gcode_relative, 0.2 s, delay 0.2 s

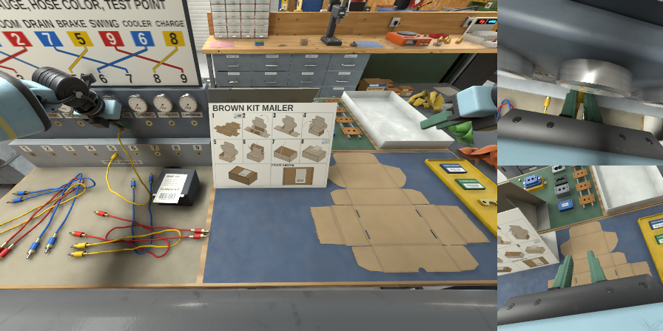R 504 -441 308, 58 0 -82, 0 -100 0, 27. L 664 433 194, 53 2 -85, 1 -100 -1, 14. Base. Head 0 47. Camera 144 0 548, 68 0 -73, 0 -100 0

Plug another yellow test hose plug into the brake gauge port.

T2 G91 G1 X0.0 Y0.0 Z0.0 A0.0 B0.0 C0.0 S29.0
M100 (base) -0.3 -0.1 0.0
